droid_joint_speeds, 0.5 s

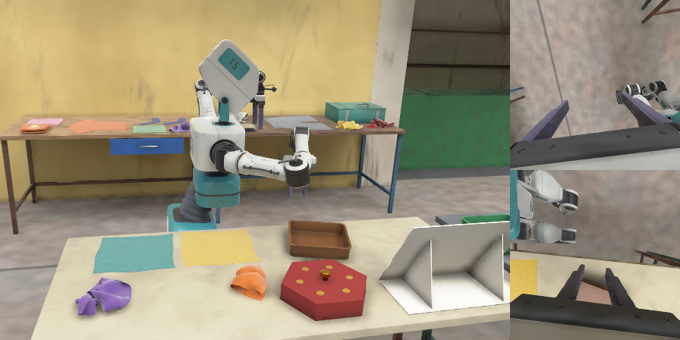R joints 91 51 -74 124 -80 104 -14, 358 -197 933, 0 -1 -100, 100 -3 0, 50. L joints 10 122 3 94 123 -101 5, 333 496 1085, 0 0 -100, 0 -100 0, 128. Torso joints 286. Base. Camera -224 -1930 1606, 21 93 -30, 98 -21 4

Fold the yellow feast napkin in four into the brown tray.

[-0.01, -0.71, -0.11, -0.11, -0.09, -0.09, 0.56, 0.61, 0.00, 0.00, 0.00, 0.00, 0.00, 0.00, 0.00, 0.00, 0.000, 0.000, 0.000, 0.000]
